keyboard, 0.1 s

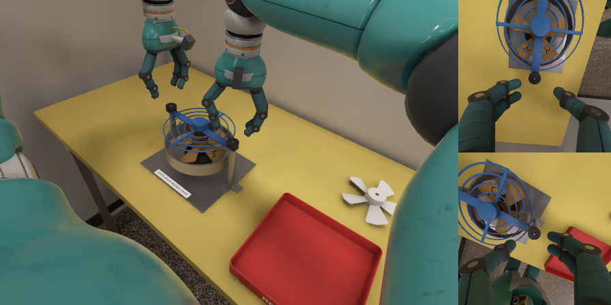R 32 302 413, 0 100 0, 99 0 -15, 50, tips 0 -39 146, 12 28 147, -12 28 147. L -126 296 543, 1 100 0, -60 0 -80, 52, tips 0 40 146, 12 -29 147, -12 -29 147. Base. Camera 488, 4 68 73, 100 -7 0

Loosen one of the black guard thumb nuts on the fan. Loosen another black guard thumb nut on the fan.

R> f1 e2 x12 thumb 0 -2 0 index 0 -1 -1 middle 0 -1 -1 L> d1 f1 x12 thumb 0 2 0
